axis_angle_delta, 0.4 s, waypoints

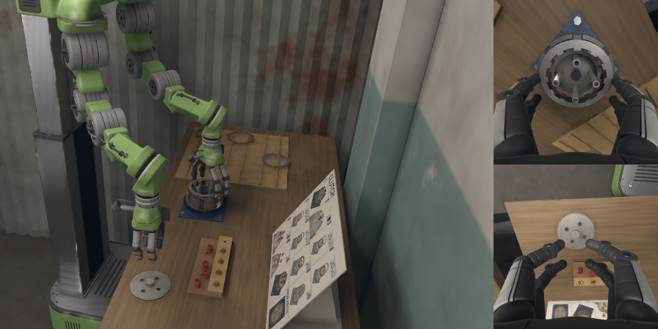R 404 -571 122, 0 0 -100, -8 100 0, 31, tips 18 -24 147, 18 23 146, -18 23 146, -18 -23 146. L 461 -165 77, 0 0 -100, -77 64 0, 105, tips 18 61 148, 18 -60 148, -18 -66 147, -18 66 147. Base. Camera 762 -1493 975, -12 85 -51, 98 18 8

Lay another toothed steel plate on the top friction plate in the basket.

right position: 0.0 0.0 0.0; gripper: 3.1; index: 0.0 0.0 0.0; middle: 0.0 0.0 0.0; ring: 0.0 0.0 0.0
left position: 0.0 0.0 -0.2; rotation: 0.93 -0.37 0.00 1.6; gripper: 9.1; thumb: 0.0 -0.3 0.0; index: 0.0 0.6 0.1; middle: 0.0 0.0 0.0; ring: 0.0 0.0 0.0
base: 0.0 0.0 0.0
